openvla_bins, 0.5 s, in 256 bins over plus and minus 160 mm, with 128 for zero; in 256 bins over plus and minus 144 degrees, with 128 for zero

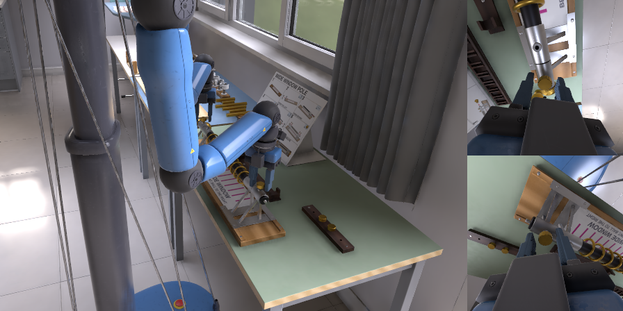R 81 85 1200, -4 88 47, -88 -25 41, 40. L -123 -154 1636, -4 89 46, -100 -4 -1, 41. Base. Camera 781, 4 -88 -46

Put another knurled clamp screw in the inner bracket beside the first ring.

129 116 121 128 127 128 114 131 116 120 128 128 128 115 128 128 128
